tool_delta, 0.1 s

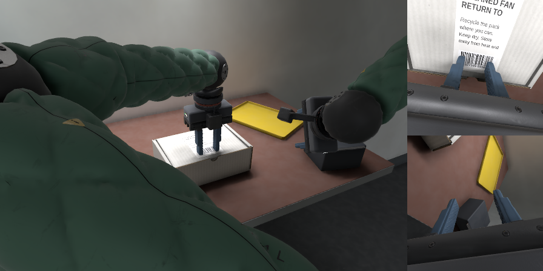R 226 334 597, -8 57 81, -5 -82 57, 60. L 11 408 637, 0 100 0, 92 0 39, 35. Base. Camera 1317, 0 50 86, 100 0 0

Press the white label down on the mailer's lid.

R498500500500500500500 L515500503500500500501
